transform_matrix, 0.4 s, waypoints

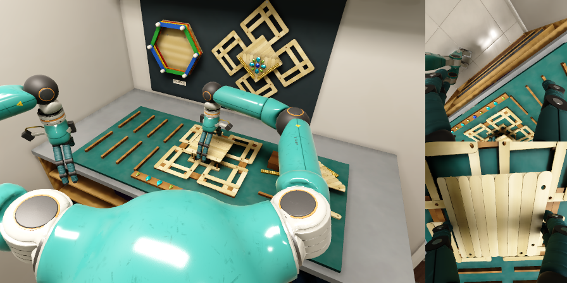R 605 -89 870, 1 1 -100, -88 47 0, 126, tips 0 -82 142, 12 82 142, -12 82 142. L 392 338 983, 1 0 -100, 94 33 1, 126, tips 0 88 138, 12 -86 139, -12 -87 139. Base. Camera -207 -51 1507, 80 -4 -60, -4 -100 2
right matrix: -0.471 -0.882 0.007 0.605 -0.882 0.471 0.009 -0.089 -0.011 -0.002 -1.000 0.870; gripper: 0.126; thumb: 0.000 -0.082 0.142; index: 0.012 0.082 0.142; middle: -0.012 0.082 0.142
left matrix: -0.334 0.942 0.013 0.392 0.942 0.334 0.005 0.338 0.000 0.014 -1.000 0.983; gripper: 0.126; thumb: 0.000 0.088 0.138; index: 0.012 -0.086 0.139; middle: -0.012 -0.087 0.139
base: 0.000 0.000 0.000

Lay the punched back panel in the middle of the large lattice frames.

right matrix: -0.471 -0.882 0.010 0.605 -0.882 0.471 0.011 -0.089 -0.015 -0.004 -1.000 0.863; thumb: 0.000 -0.075 0.144; index: 0.012 0.077 0.144; middle: -0.012 0.077 0.144
left matrix: -0.334 0.942 0.012 0.393 0.943 0.334 0.005 0.337 0.000 0.013 -1.000 0.983; index: 0.012 -0.085 0.139
